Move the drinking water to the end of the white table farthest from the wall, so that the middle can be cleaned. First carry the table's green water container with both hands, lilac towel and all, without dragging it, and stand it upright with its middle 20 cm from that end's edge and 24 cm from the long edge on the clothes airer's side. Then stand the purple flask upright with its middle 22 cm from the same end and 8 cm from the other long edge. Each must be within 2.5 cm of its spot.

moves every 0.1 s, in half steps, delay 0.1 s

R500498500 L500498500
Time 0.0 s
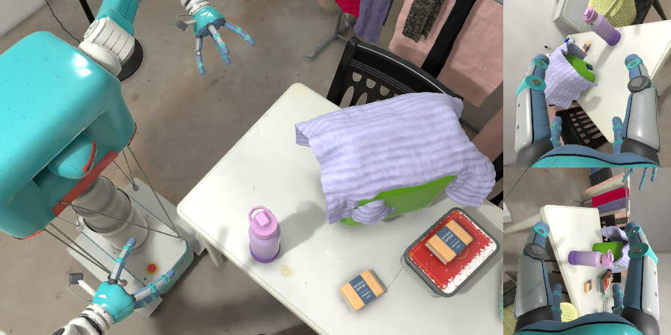C565 R437729296543546577587457477126t500427623i572500623m500572623r428500623e355745252 L479717429549546426413520455126t500573623i573500623m500427623r427500623e402727504

hold
L500498497499500501500
L500498492494502503500
L500500483493504504500
L501500476490506507500
L502500469488508510500
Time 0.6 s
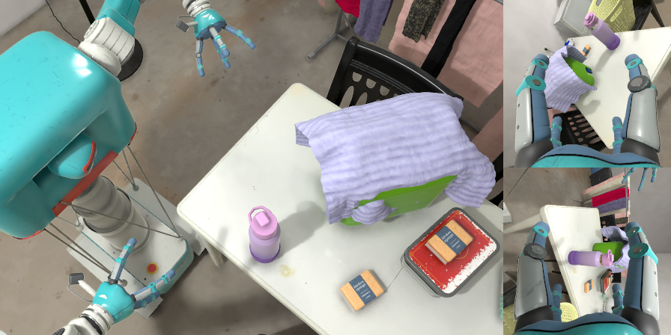C565 R437729296543546577587457477126t500427623i572500623m500572623r428500623e355745252 L479717426546544423411515456126t500573623i573500623m500427623r427500623e404728503

L502500463485508513500
L499500458483508515500
L497502453482510516500
L497502448479512519500
L496502444478512523500
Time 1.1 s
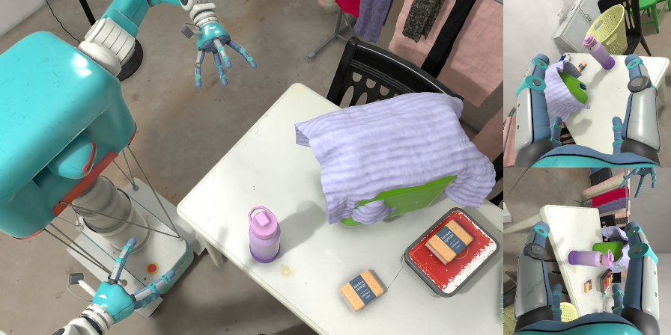C565 R437729296543546577587457477126t500427623i572500623m500572623r428500623e355745252 L479718414533537413407496463126t500573623i573500623m500427623r427500623e412729503

L493502441479514527500
L491502439481514529500
L490504438484512532500
L490508438484512534500
L491508437487512537500
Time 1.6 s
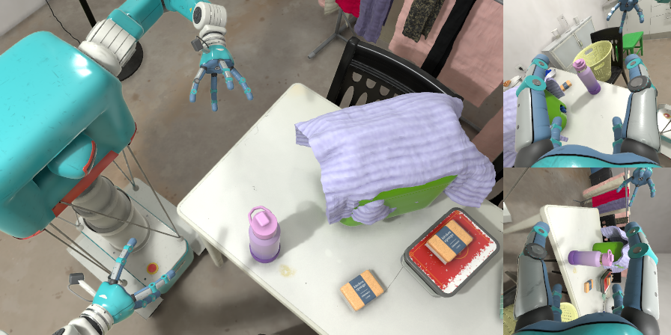C565 R437729296543546577587457477126t500427623i572500623m500572623r428500623e355745252 L477719399515527405408468477126t500573623i573500623m500427623r427500623e427730501

L493510438491512536500e565502479
L494512439494512536500e564508473
L499512443498510531500e564512465
L502512446502510527500e564512462
R499498501 L503510448506510522500e564510459
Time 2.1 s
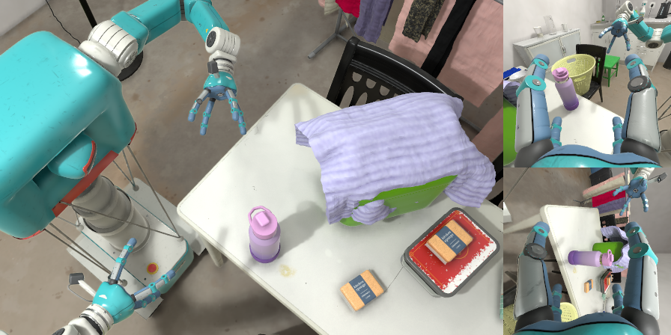C565 R437729296543546577587457477126t500427623i572500623m500572623r428500623e355745252 L476722380494521402424436491126t500573623i573500623m500427623r427500623e445730494

L504508449509510520500e563508455
L506508450510510515500e560504455
L506508450513508512500e558498453
L503506450514508511500e557496449
L503504450516508510500e555494448
